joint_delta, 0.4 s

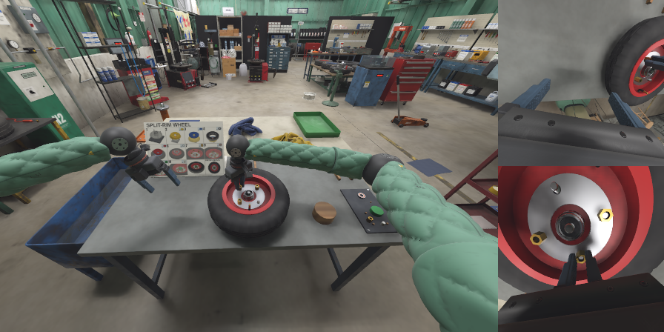R joints 73 29 -82 111 -105 95 41, 671 15 884, 0 0 -100, -63 78 0, 17. L joints 74 72 -76 126 -83 76 48, 603 302 968, 0 -34 -94, -6 -94 34, 110. Torso joints 656. Base. Camera 148 0 1426, 77 -4 -63, -5 -100 0

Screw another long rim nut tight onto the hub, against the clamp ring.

R499501502501495501602483 B500500500
